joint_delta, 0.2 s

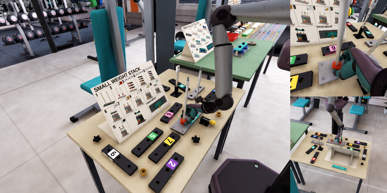R joints -22 98 24 96 26 -67 23, 405 296 30, 20 46 -86, 90 -43 -1, 16, tips 16 25 124, 16 67 125, 6 45 63, -10 43 56, -22 42 51. Torso joints 904. Base. Camera 10 858 640, 66 -51 -56, -64 -77 -5

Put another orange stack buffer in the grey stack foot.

R499505499496500500501485t501515496i501487496m500500500r500499500l500500500 B500500500
